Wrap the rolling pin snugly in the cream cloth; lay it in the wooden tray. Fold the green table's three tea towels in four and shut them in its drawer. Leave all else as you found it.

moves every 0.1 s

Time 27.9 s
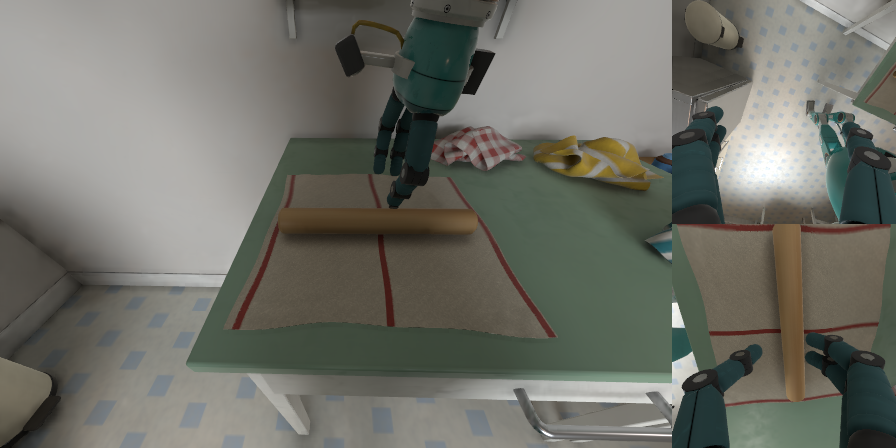C541 R517533310489599509502491600049t500467645i512532646m488532646e597462302 L374456261500600500594500533126t500575645i512426647m488426647e399406190 E481541

B496497467
B494496451
B492495441
B491495435
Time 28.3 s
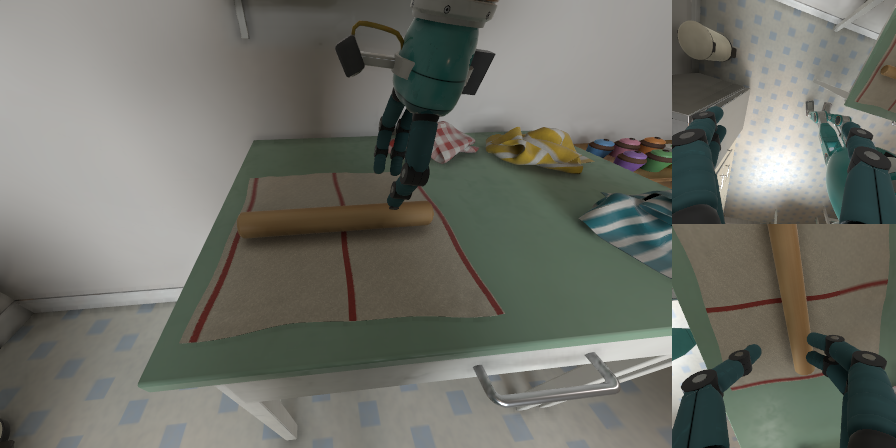C541 R517533310489599509502491600050t500466645i512533646m488533646e597462302 L374456261500600500594500533126t500575645i512426647m488426647e399406190 E481541

B491495435
B492496440
B493497450
B495497464
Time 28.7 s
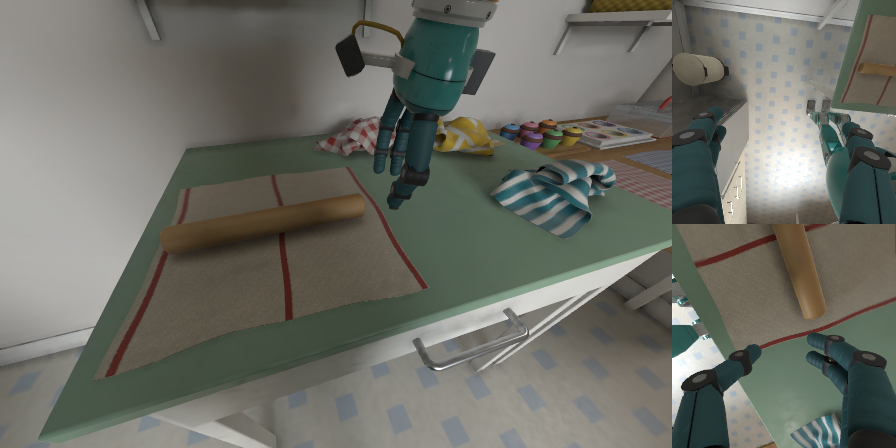C541 R517533310489599509502491600050t500466645i512533646m488533646e597462302 L374456261500600500594500533126t500575645i512426647m488426647e399406190 E481541

B498498480
hold
hold
hold
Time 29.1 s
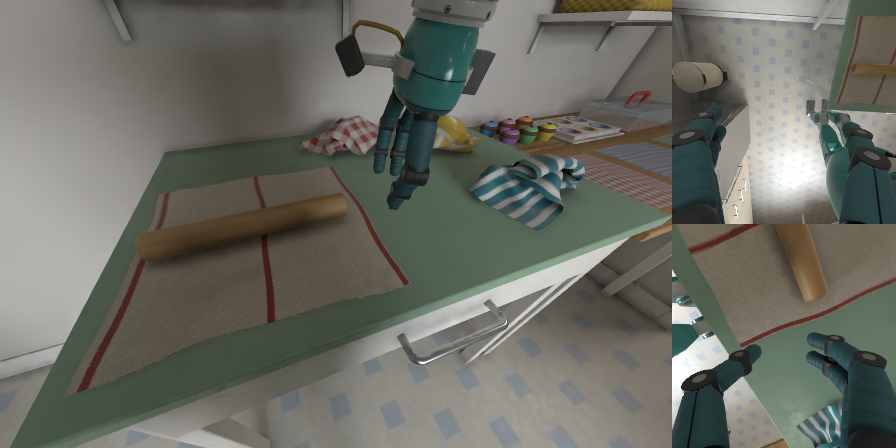C541 R517533310489599509502491600050t500466645i512533646m488533646e597462302 L374456261500600500594500534126t500575645i512426647m488426647e399406190 E481541

hold
hold
hold
hold
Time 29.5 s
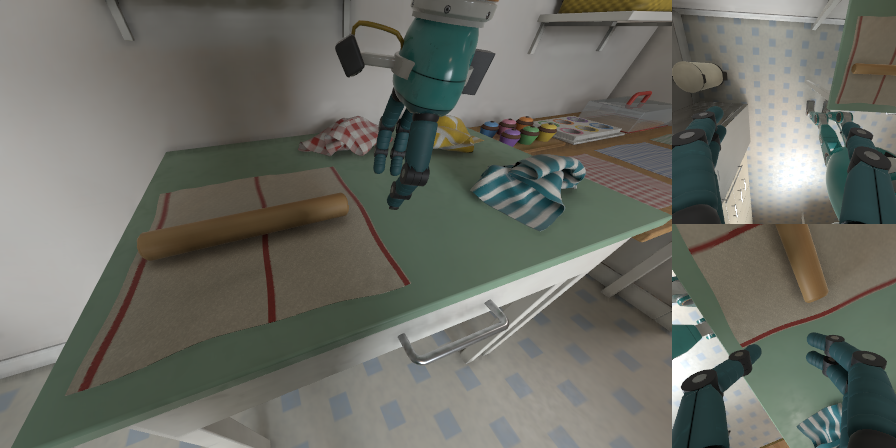C541 R517533310489599509502491600050t500466645i512533646m488533646e597462302 L374456261500600500594500534126t500575645i512426647m488426647e399406190 E481541

hold
hold
E509503
E531512
E557522
